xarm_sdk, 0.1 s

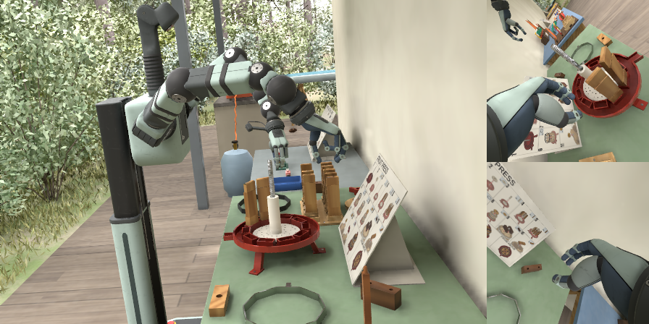R 576 -547 384, 1 2 -100, 100 0 1, 30, tips 13 18 104, 20 60 105, 5 61 105, -8 34 56. L 451 -100 263, 0 -3 -100, -24 97 -3, 22, tips 13 -22 104, 20 -57 105, 6 -57 105, -8 -34 51. Base. Camera 466 -1730 686, -8 97 -24, 99 5 -10
right.set_servo_cartesian([576.4, -546.6, 384.0, 179.5, -1.0, 90.0])
right.set_gripper_position(316)
right.move_thumb(12.7, 17.9, 104.4)
right.move_index(19.7, 60.3, 105.2)
right.move_middle(4.8, 60.5, 105.1)
right.move_ring(-8.2, 33.7, 55.7)
left.set_servo_cartesian([451.1, -99.8, 262.7, -178.1, -0.5, -166.0])
left.set_gripper_position(237)
left.move_thumb(13.0, -21.7, 104.2)
left.move_index(19.6, -56.9, 105.1)
left.move_middle(5.5, -56.6, 104.6)
left.move_ring(-8.2, -34.3, 50.7)
base.move(0.0, 0.0, 0.0)

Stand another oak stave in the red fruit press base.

right.set_servo_cartesian([576.7, -546.2, 384.2, 179.5, -1.0, 90.0])
right.set_gripper_position(317)
right.move_thumb(12.8, 17.8, 104.5)
right.move_index(19.6, 60.3, 105.2)
right.move_middle(4.7, 60.6, 105.1)
right.move_ring(-8.2, 33.4, 55.4)
left.set_servo_cartesian([494.7, -52.5, 252.8, -178.6, 2.9, -169.0])
left.set_gripper_position(315)
left.move_thumb(13.1, -17.8, 104.2)
left.move_index(19.6, -60.5, 105.1)
left.move_middle(5.5, -60.2, 104.6)
left.move_ring(-8.2, -33.8, 53.9)
base.move(0.1, 0.0, 0.0)
